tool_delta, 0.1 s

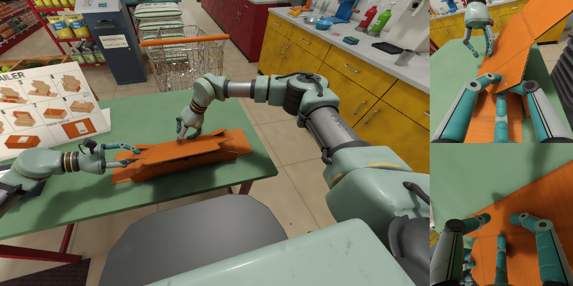R -133 492 444, -46 88 -8, 59 24 -77, 41, tips 0 -30 147, 22 12 145, -26 15 146. L -271 450 313, 85 37 38, 50 -30 -81, 0, tips 0 7 146, 10 -2 147, -4 -2 145. Base. Camera 548, 0 77 64, 100 0 0

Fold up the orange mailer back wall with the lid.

R503506512499499500511i511512503m501502500 L500499500500499499536t500475482i464518469m530517472 B500500500
